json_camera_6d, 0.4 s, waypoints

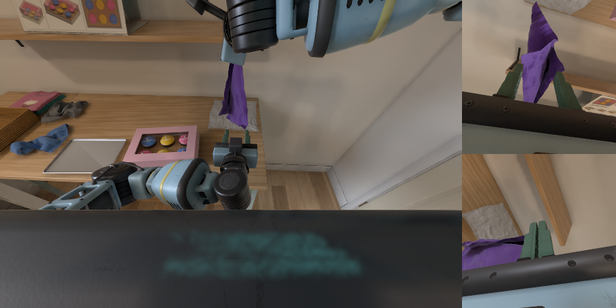R -5 -298 393, -18 -52 84, 20 -85 -48, 2. L 18 -61 478, 7 -67 74, -100 -4 5, 50. Base. Head 0 52. Camera 574, 0 -62 -79
{"right": {"position": [-0.005, -0.298, 0.393], "rotation": [-0.964, -0.082, -0.255, 0.201, -0.851, -0.485], "gripper": 0.002}, "left": {"position": [0.018, -0.061, 0.478], "rotation": [0.002, 0.743, 0.669, -0.998, -0.042, 0.050], "gripper": 0.050}, "base": [0.000, 0.000, 0.000], "head": [0.000, 0.908]}

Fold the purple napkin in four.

{"right": {"position": [-0.011, -0.305, 0.398], "rotation": [-0.964, -0.082, -0.255, 0.200, -0.851, -0.485], "gripper": 0.005}, "left": {"position": [0.041, -0.068, 0.485], "rotation": [0.039, 0.745, 0.666, -0.982, 0.152, -0.112], "gripper": 0.050}, "base": [0.000, 0.000, 0.000], "head": [-0.001, 0.908]}
